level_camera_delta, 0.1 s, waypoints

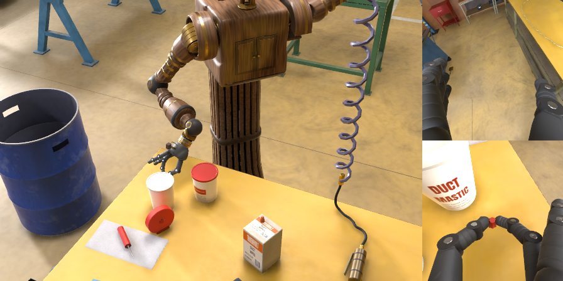R -259 1422 1552, -55 68 -48, -72 -10 69, 7, tips 0 -13 144, 23 89 140, 0 11 146, -23 89 140. L 845 779 1775, 78 50 -38, -57 33 -75, 126, tips 0 76 145, 23 -74 147, 0 -74 147, -23 -74 147. Camera 1493, -3 63 78, 100 4 0

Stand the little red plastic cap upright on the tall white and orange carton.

R538417477500495500493t500517492i500500500m500475486r500492504 L500500500500500500500
